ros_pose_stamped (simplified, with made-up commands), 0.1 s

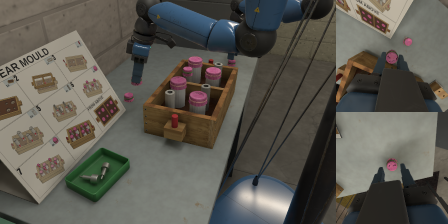R 426 -253 50, 0 0 -100, 26 -97 0, 47. L 450 306 134, 16 14 -98, 66 -75 0, 35. Base. Camera -207 852 555, 57 -60 -55, -73 -69 0
right_pose: {position: {x: 0.4264, y: -0.2532, z: 0.0502}, orientation: {x: -0.991, y: -0.131, z: 0.001, w: 0.002}}
right_gripper: {position: 0.0469}
left_pose: {position: {x: 0.4504, y: 0.3065, z: 0.1342}, orientation: {x: -0.931, y: -0.349, z: -0.099, w: 0.037}}
left_gripper: {position: 0.0345}
base: {forward: 0.0000, left: 0.0000, turn_left: 0.000}

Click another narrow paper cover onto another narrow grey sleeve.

right_pose: {position: {x: 0.4261, y: -0.2533, z: 0.0504}, orientation: {x: -0.991, y: -0.131, z: 0.001, w: 0.001}}
left_pose: {position: {x: 0.4020, y: 0.3068, z: 0.1510}, orientation: {x: -0.903, y: -0.417, z: -0.096, w: 0.045}}
left_gripper: {position: 0.0341}
base: {forward: -0.0001, left: 0.0000, turn_left: 0.000}
